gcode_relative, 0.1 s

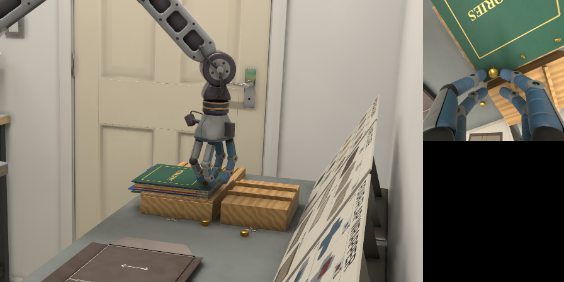R 492 -570 916, 0 0 -100, 90 -43 0, 22, tips 18 -19 146, 18 19 147, -18 18 147, -18 -19 147. Camera -889 -939 1304, 94 26 -21, 27 -96 4

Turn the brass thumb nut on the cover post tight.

G91 G1 X3.7 Y0.1 Z0.3 A0.0 B0.0 C12.9 S22.3
